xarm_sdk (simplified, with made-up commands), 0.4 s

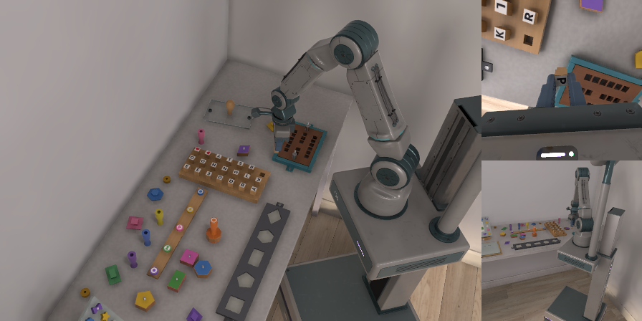R 294 -307 109, 0 0 -100, -21 -98 0, 18. Base. Camera 771 822 1413, -19 -63 -75, -97 24 5
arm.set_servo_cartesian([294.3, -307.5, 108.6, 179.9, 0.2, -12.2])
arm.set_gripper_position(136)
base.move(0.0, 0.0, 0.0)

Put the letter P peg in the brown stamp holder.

arm.set_servo_cartesian([240.7, -353.5, 92.0, 180.0, 0.1, 3.4])
arm.set_gripper_position(0)
base.move(0.1, 0.0, 0.0)
